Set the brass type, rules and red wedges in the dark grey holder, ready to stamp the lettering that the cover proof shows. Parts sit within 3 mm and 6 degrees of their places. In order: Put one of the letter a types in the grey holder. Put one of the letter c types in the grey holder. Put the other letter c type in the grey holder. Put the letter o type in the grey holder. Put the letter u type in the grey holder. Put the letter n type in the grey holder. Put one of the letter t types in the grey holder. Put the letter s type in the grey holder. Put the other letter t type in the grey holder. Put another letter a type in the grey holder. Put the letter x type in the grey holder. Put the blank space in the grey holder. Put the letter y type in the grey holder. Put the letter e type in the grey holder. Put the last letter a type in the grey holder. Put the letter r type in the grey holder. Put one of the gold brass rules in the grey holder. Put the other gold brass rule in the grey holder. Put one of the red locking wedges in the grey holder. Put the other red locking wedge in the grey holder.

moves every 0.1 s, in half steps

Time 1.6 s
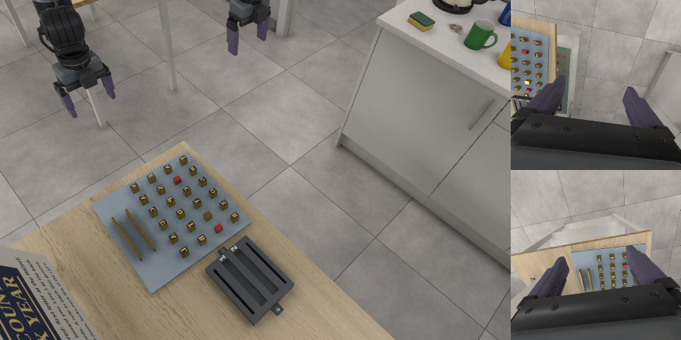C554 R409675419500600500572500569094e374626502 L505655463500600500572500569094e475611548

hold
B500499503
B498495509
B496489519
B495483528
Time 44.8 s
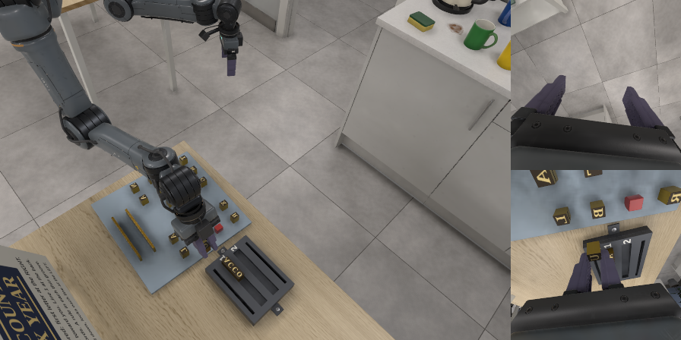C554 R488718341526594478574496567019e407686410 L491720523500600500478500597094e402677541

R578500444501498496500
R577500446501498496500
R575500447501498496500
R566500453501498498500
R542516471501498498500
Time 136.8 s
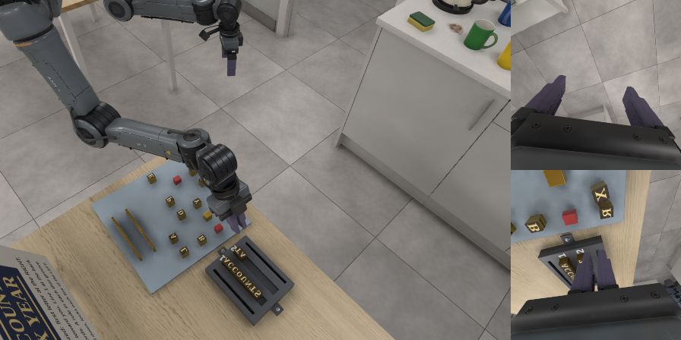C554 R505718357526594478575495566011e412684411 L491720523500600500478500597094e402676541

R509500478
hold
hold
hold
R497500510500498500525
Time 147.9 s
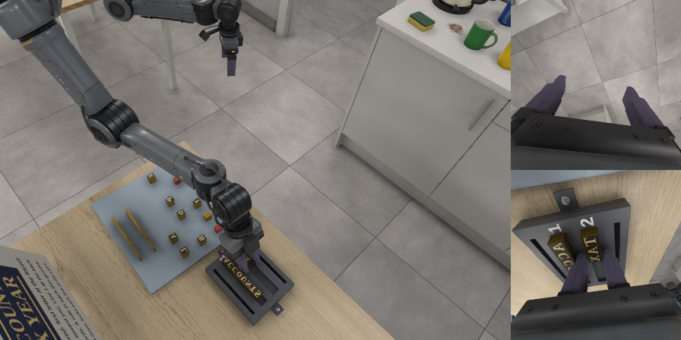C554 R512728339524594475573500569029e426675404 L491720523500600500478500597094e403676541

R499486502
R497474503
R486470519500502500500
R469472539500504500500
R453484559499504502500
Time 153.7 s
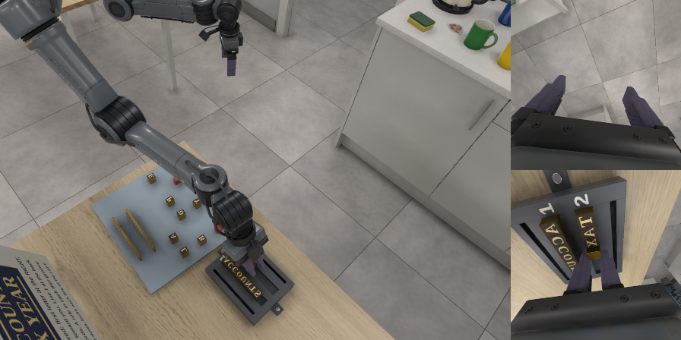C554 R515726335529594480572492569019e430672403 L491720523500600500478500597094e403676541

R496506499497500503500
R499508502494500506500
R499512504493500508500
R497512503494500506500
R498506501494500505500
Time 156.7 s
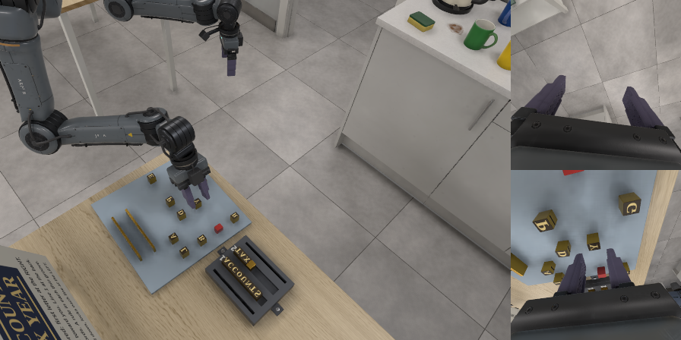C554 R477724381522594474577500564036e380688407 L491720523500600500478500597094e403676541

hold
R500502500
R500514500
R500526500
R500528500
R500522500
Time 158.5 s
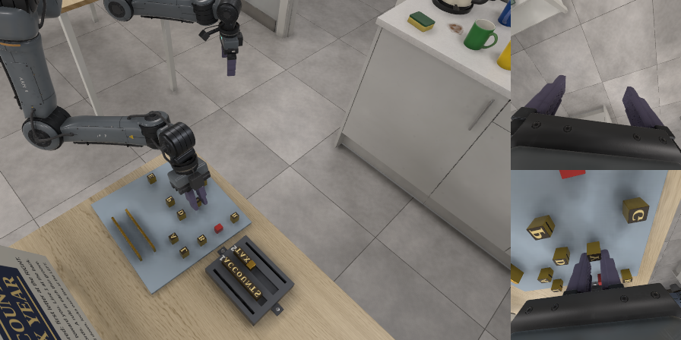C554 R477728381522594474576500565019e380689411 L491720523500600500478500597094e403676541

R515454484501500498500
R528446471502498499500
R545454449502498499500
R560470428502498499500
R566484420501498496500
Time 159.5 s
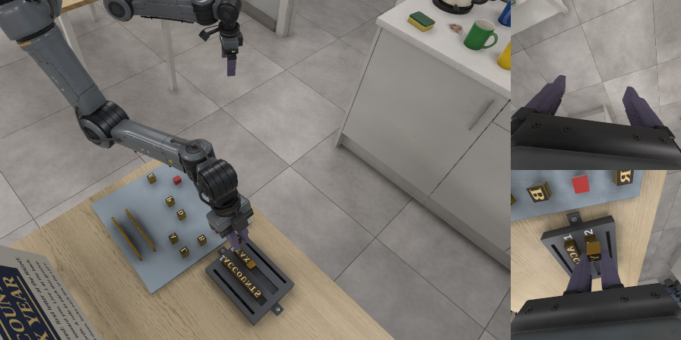C554 R507717345526594479574494567019e418680408 L491720523500600500478500597094e402676541

R564502421499498496500
R558506428499498496500
R540522452501498498500
R520534475501498498500
R506534494501498498500
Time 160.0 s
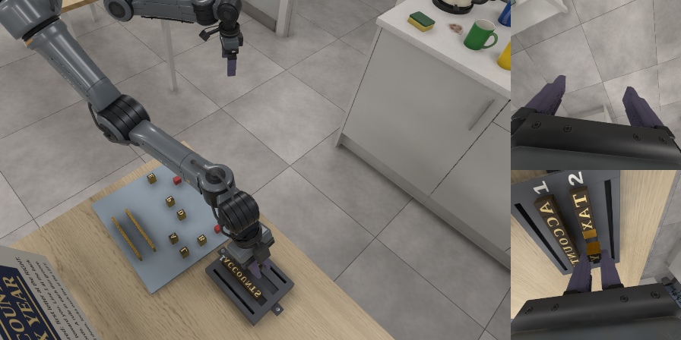C554 R519722332529594481572491568019e434668401 L491720523500600500478500597094e402676541

R500522500
R500508500
R501502498
hold
hold
hold
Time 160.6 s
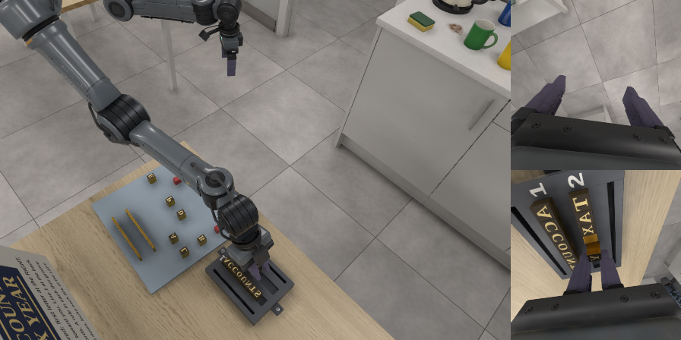C554 R519724332529594481572491569019e434667401 L491720523500600500478500597094e403676541

R498504499
R498508499
R496508499498500499500
R496506499498500501500
R496508501496500505500
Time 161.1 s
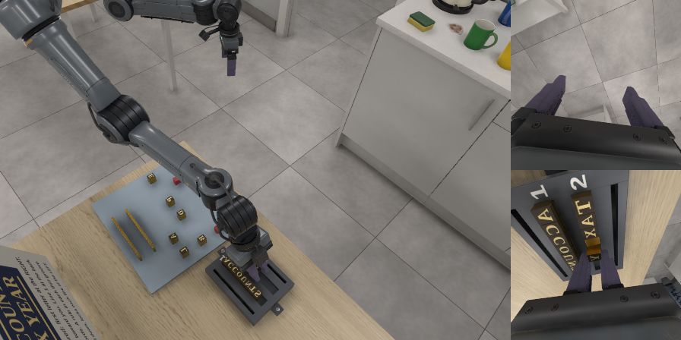C554 R518726332529594480572493569019e434668401 L491720523500600500478500597094e403676541

R497510503494500506500
R496512505494500506500
R497512503494500506500
R500506500494500505500
hold
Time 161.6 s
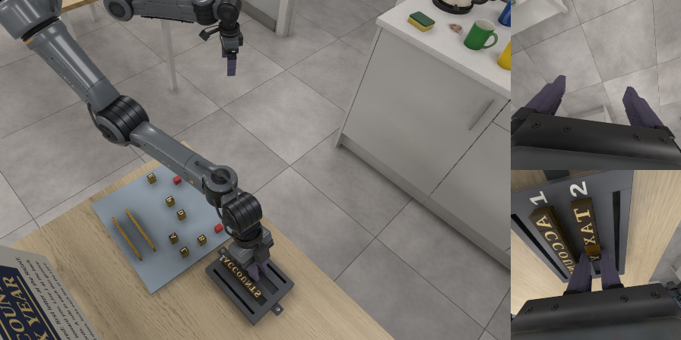C554 R518728333524594475572500569019e433668400 L491720523500600500478500597094e403676541

hold
R498502499500500500510
hold
hold
hold
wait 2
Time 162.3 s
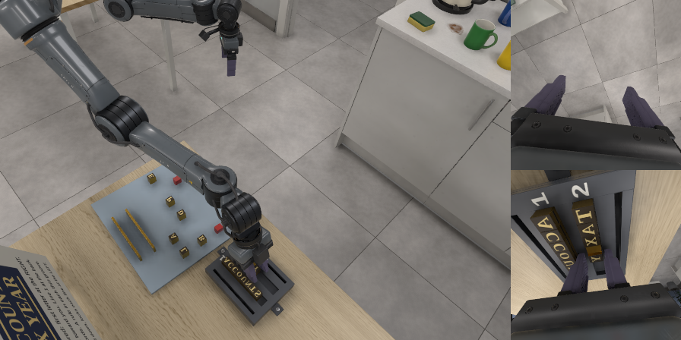C554 R517728333524594475572500569029e433668400 L491720523500600500478500597094e403676541

R502498501
R502488501
R499472502
R488468511
R473470525500502500507
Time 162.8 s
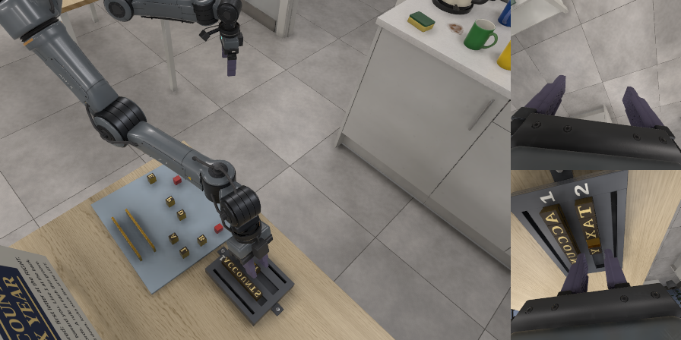C554 R517723334524594475572500569029e431670401 L491720523500600500478500597094e403676541

R451482544
R433494561
R425502569502502501500
R423502568
R425502569
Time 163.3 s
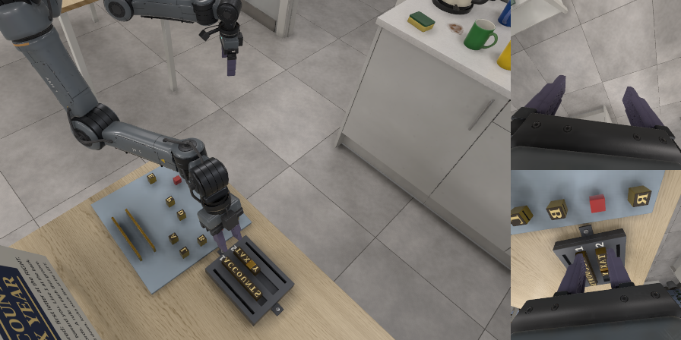C554 R497720351524594475573500568036e412684409 L491720523500600500478500597094e403676541

R425502569499502502500
R422502570
R423502568
R425502569502502501500
R425502569e408500487
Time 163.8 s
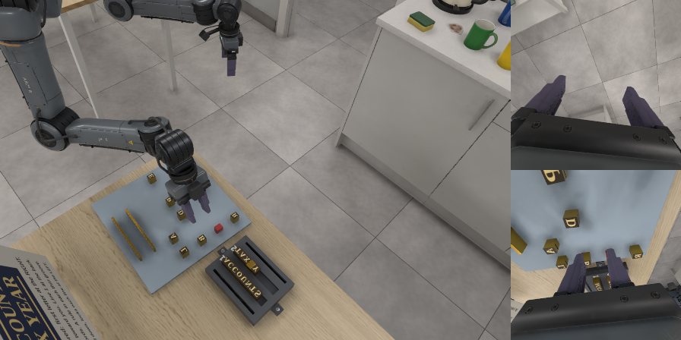C554 R478720368523594474574500567036e385689411 L491720523500600500478500597094e403676541

R425502569500502500500e407490476
R423502568e406482471
R423502568501502502500e409474464
R425502569e414464453
R425500567500502500500e424454441
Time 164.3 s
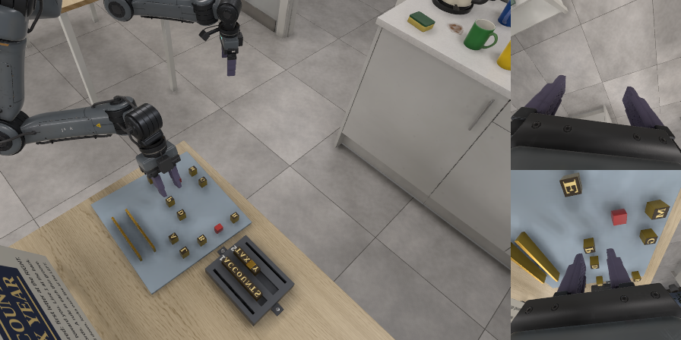C554 R455721389522594474576500566036e360683401 L491720523500600500478500597094e403676541

R428500564
R439504555502502501500
R454508542
R472514529
R488516513
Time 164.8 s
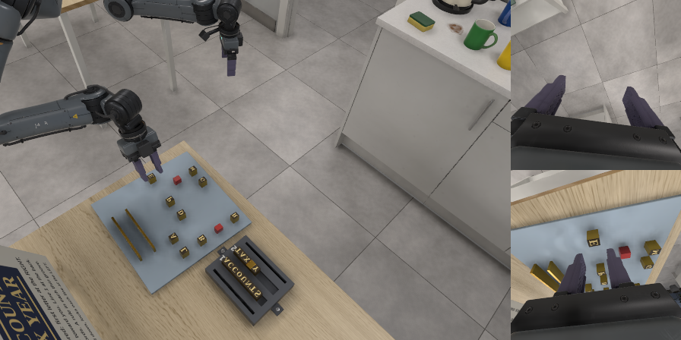C554 R442723400522594474576500565036e350671386 L491720523500600500478500597094e403676541

R497512503
R499504502
hold
hold
R500516500
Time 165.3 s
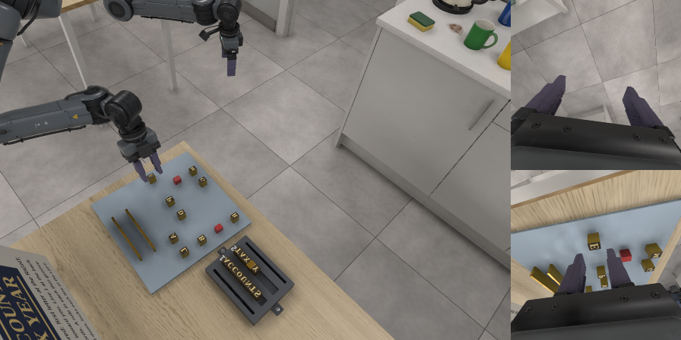C554 R442724401522594474576500565036e349672388 L491720523500600500478500597094e403676541

R502530501
R502530501
R500520500
R499510498
hold
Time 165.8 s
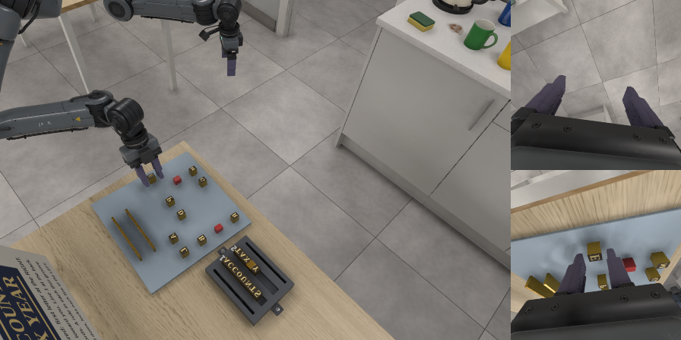C554 R442730401522594474576500565036e346676396 L491720523500600500478500597094e403676541

R500500500
R500500500500500500475
R500500500
hold
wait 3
R500498500
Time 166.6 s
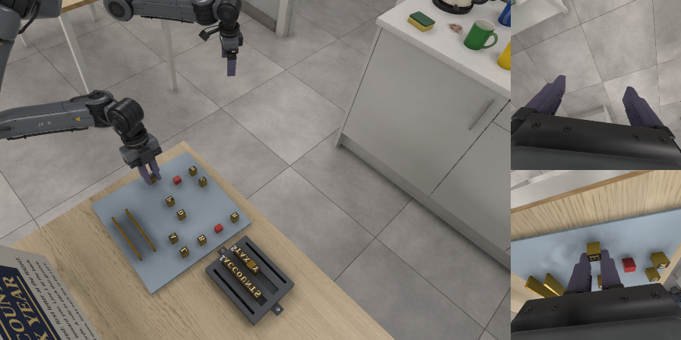C554 R442730401522594474576500565019e346676396 L491720523500600500478500597094e403676541

R502486499
R506470495
R515454486
R527448475501500498500
R549456456501498498500
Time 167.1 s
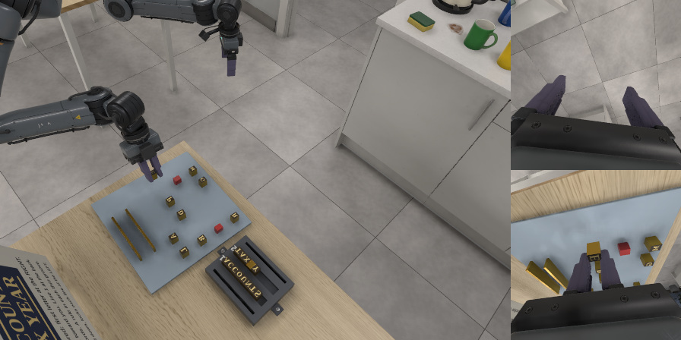C554 R445721397523594474576499565019e350675391 L491720523500600500478500597094e403676541

R566470443
R575484433501500498500
R578492428501500498500
R576498429501498498500
R576500429501498498500
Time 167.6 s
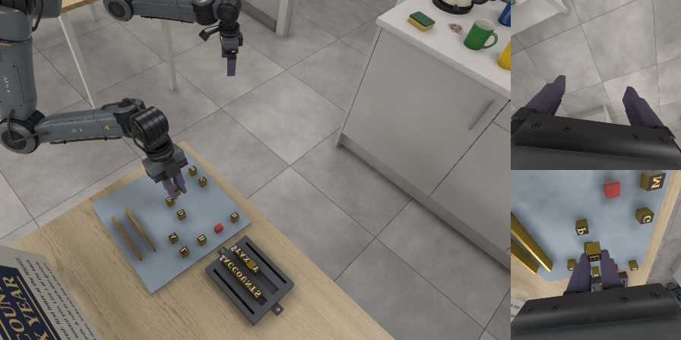C554 R465716380524594476575497566019e370687407 L491720523500600500478500597094e402676541

R576500429
R578498428501498498500
R577498427
R576500429
R577498427499498498500
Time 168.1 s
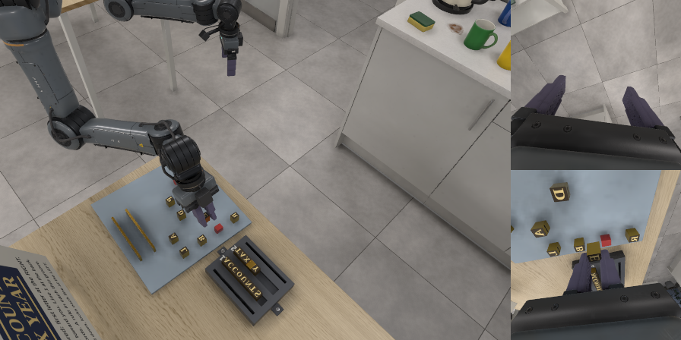C554 R486717361525594478574496567019e398688412 L491720523500600500478500597094e402676541

R577496427
R578498428499500498500
R578498428501500498500
R577498427501498496500
R577496425
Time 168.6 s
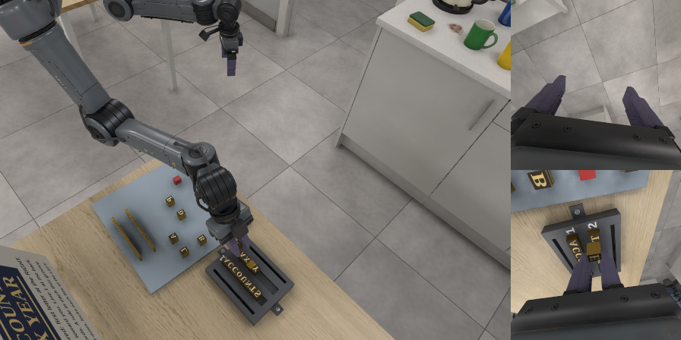C554 R508717342527594480573493568019e424677408 L491720523500600500478500597094e402676541

R574496428
R565500436499500498500
R539520462
R513538485501498498500
R499536498
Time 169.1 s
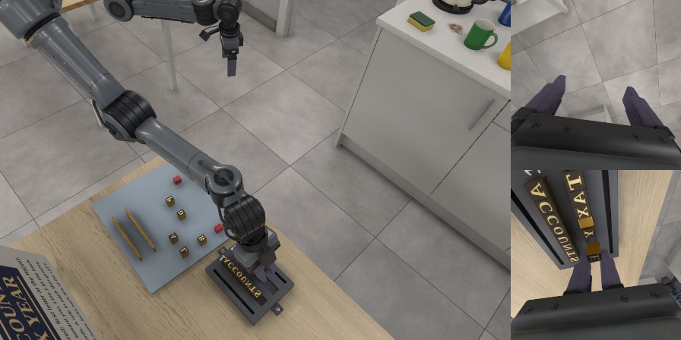C554 R521721329529594481572491569019e439662399 L491720523500600500478500597094e403676541

R497520497
R501508498
hold
hold
hold
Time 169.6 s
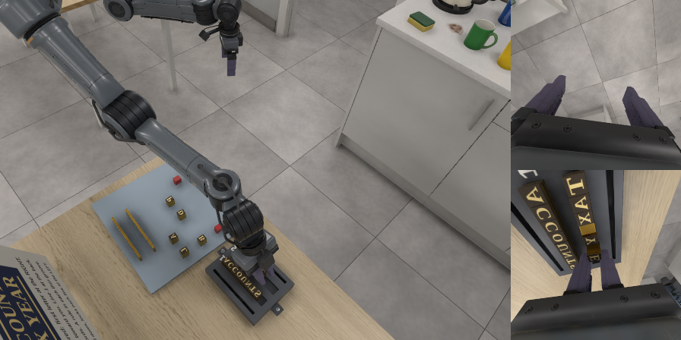C554 R521724329529594481572491569019e438662399 L491720523500600500478500597094e403676541

R499502498
R498508499
R498510499
R496508499498500499500
R496504499498500501500
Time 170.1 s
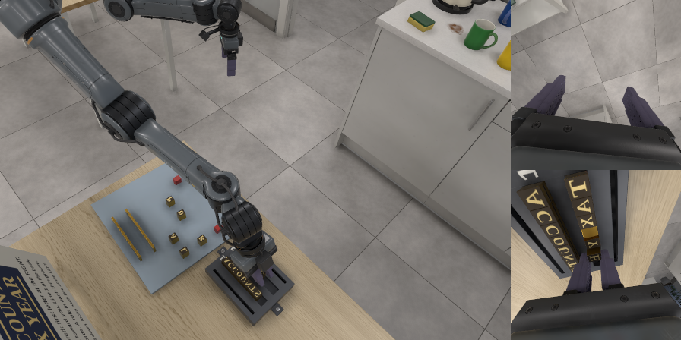C554 R521726329529594481572492569019e438663399 L491720523500600500478500597094e403676541

R498506501494500505500
R498510501493500508500
R497510503493500508500
R498506501494500506500
R498506501
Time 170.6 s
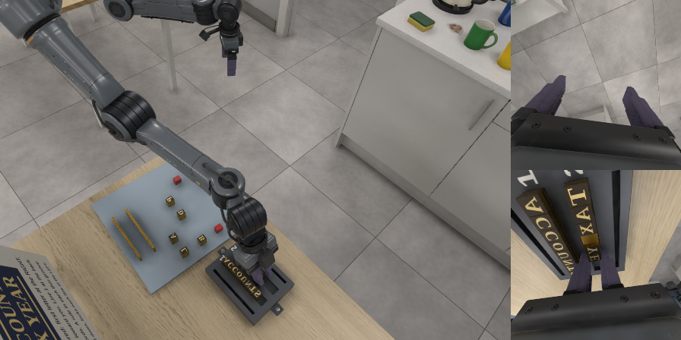C554 R520728330524594475572500569019e438663399 L491720523500600500478500597094e403676541

hold
hold
R498502499500500500510
hold
hold
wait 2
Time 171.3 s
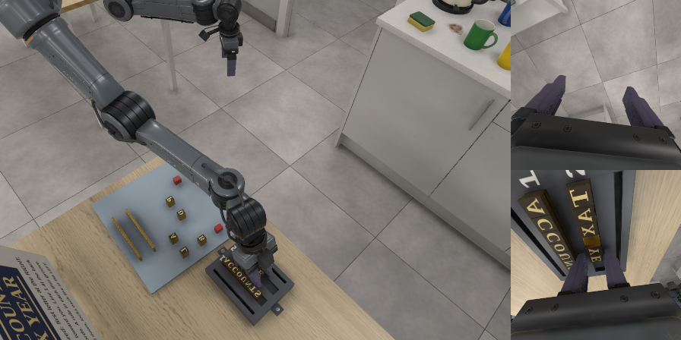C554 R520728330524594475572500569029e438663399 L491720523500600500478500597094e403676541

hold
R502492501
R502480501498500499500
R495468503
R478464510497502497500
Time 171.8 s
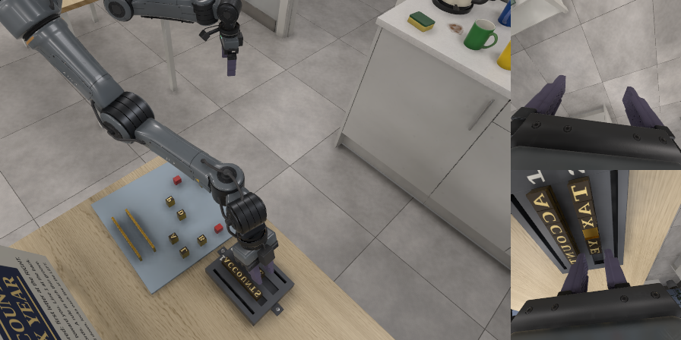C554 R519723330524594474572500569029e437664399 L491720523500600500478500597094e403676541

R457468518495502496500
R431484529497504497500
R416494535497504497507
R411500538495502496500
R411502538495502496500
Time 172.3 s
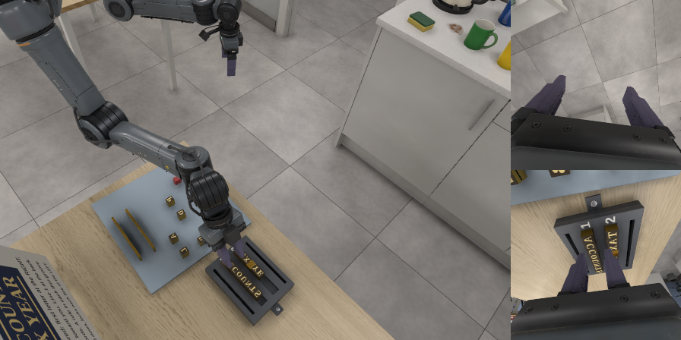C554 R499719339528591469574500567029e418681408 L491720523500600500478500597094e403676541

R412502536495502496500
R412500536497504497500
R412500536497504497500
R414502536495502496500
R416504535495502496500e426516551
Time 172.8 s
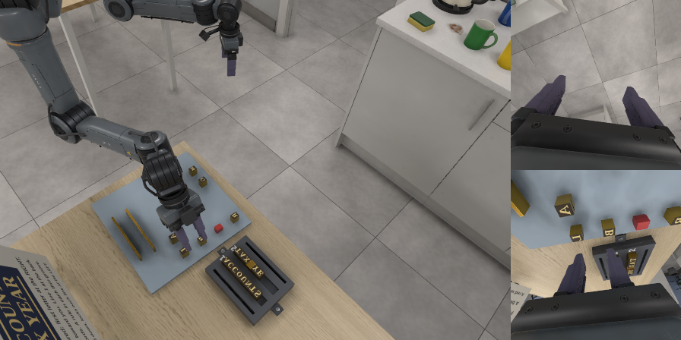C554 R478719348530589465575500566036e393690419 L491720523500600500478500597094e403676541

R426508530497504497500
R445514521497504497500
R462520514497502497500
R483520507
R497514503498500499500
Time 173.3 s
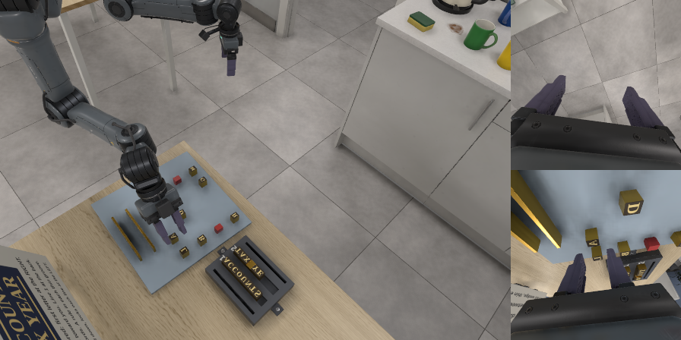C554 R464723353532587462577499564036e384691433 L491720523500600500478500597094e403676541

hold
R501502498
hold
hold
R498514499
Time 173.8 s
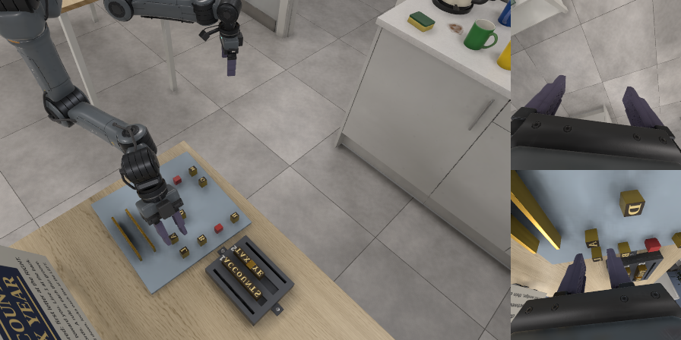C554 R464724353532586461577500564036e384691434 L491720523500600500478500597094e402676541

R498528501
R499530504
R499520502
R501510498
R500504500
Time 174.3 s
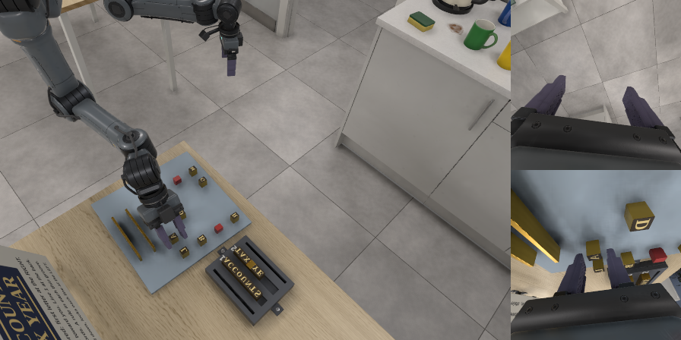C554 R464729353532587462577500564036e387691439 L491720523500600500478500597094e403676541

hold
R500500500500500500475
hold
hold
hold
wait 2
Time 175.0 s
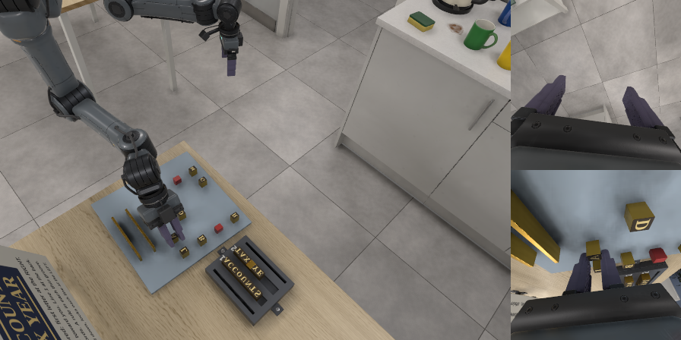C554 R464729353532587462577500564019e387691439 L491720523500600500478500597094e403676541

hold
hold
R500498500
R500486500
R502472499
R515458492502498501500
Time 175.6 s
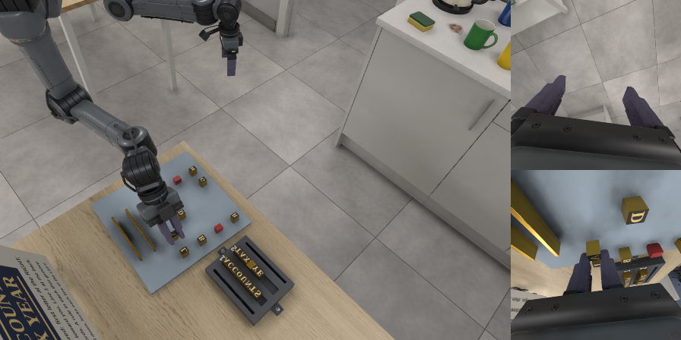C554 R465725353532587462577500564019e385691437 L491720523500600500478500597094e403676541

R530448484502498499500
R552452474
R573466468501498498500
R583480462501496496500
R585492461503496497500
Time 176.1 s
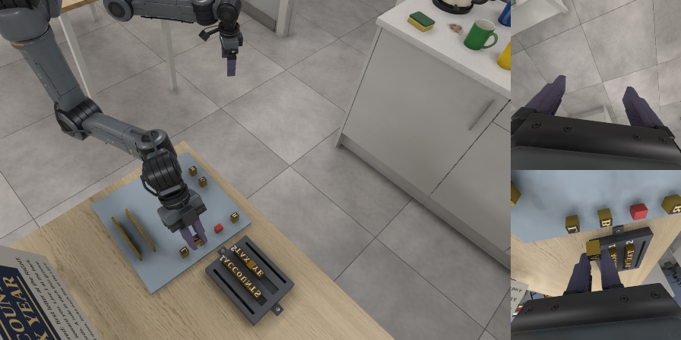C554 R482716345535587464575497566019e397690422 L491720523500600500478500597094e402676541

R586498459
R586498459501498498500
R586498459501498496500
R587498462501498496500
R587500462501498496500
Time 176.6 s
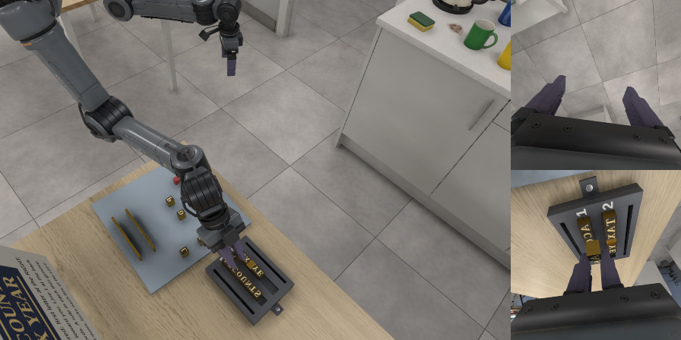C554 R506716334537587466574495567019e420681414 L491720523500600500478500597094e402676541

R586500459501498496500
R581502462
R573508466501498498500
R548524479503496497500
R521536494
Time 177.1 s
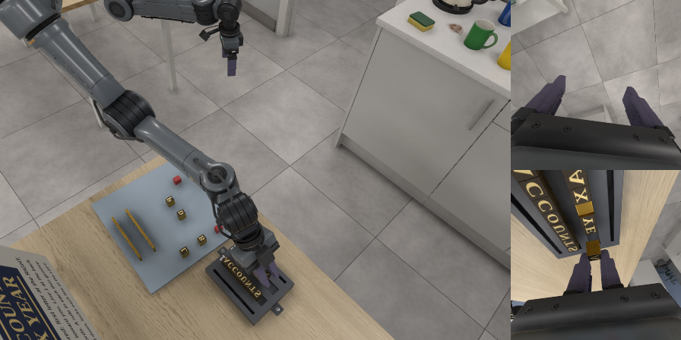C554 R524719325539587469572492569019e436667404 L491720523500600500478500597094e402676541

R506534502
R501520502
R502506501
hold
hold
